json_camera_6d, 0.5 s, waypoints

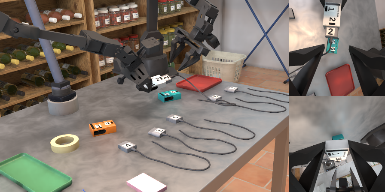R 4 -34 1202, 43 51 75, -49 -57 66, 44. L 110 -109 1243, -49 81 33, -50 -57 66, 52. Camera 1268, -5 -94 -35
{"right": {"position": [0.004, -0.034, 1.202], "rotation": [-0.760, 0.650, -0.001, -0.486, -0.568, 0.665], "gripper": 0.044}, "left": {"position": [0.110, -0.109, 1.243], "rotation": [-0.717, -0.159, -0.679, -0.497, -0.566, 0.658], "gripper": 0.052}}

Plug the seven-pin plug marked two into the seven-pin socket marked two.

{"right": {"position": [-0.007, -0.004, 1.186], "rotation": [-0.817, 0.574, -0.045, -0.381, -0.480, 0.790], "gripper": 0.041}, "left": {"position": [0.102, -0.190, 1.282], "rotation": [-0.718, -0.159, -0.677, -0.496, -0.566, 0.659], "gripper": 0.052}}
